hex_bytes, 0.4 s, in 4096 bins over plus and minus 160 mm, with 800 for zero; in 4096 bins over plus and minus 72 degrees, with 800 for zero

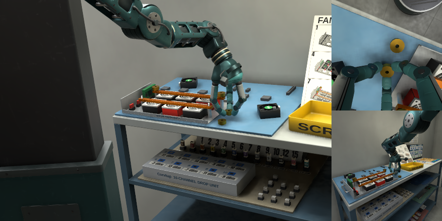R 140 527 1371, 0 100 -1, -75 0 66, 19, tips 0 -18 152, 16 9 153, -16 9 152. Base. Camera 1444, -4 35 94, 99 11 0

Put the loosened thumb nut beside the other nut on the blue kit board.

8017FE876800800800F7F800800800800800800800800800800800800
